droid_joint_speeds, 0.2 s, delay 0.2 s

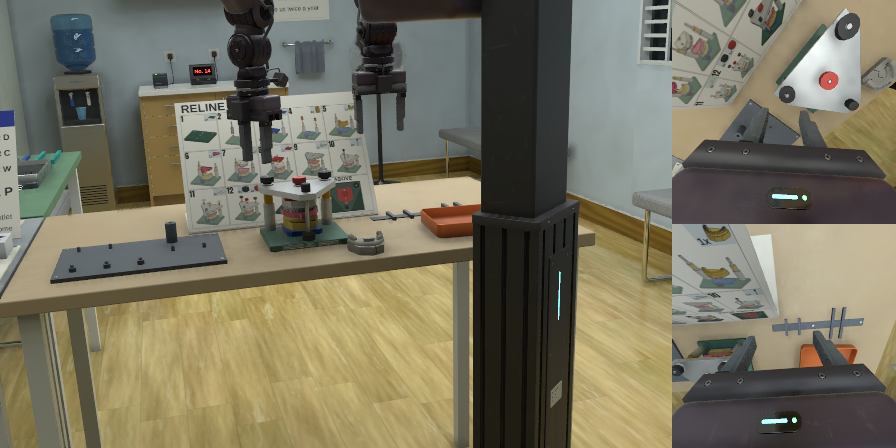R joints 91 63 -117 123 -67 -14 4, 351 -254 195, 0 0 -100, -61 -79 0, 82. L joints 98 11 -128 94 -52 5 -100, 443 43 171, 1 0 -100, -100 4 -1, 44. Torso joints 896. Base. Camera -602 1089 413, 61 -75 -26, -78 -62 -5

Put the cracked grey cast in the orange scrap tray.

[-0.22, -0.66, 0.04, 0.22, -0.04, -0.28, 0.87, 0.26, -0.05, 0.77, 0.16, 0.10, -0.26, -0.13, -0.65, 0.60, -0.001, 0.000, 0.000, 0.00]
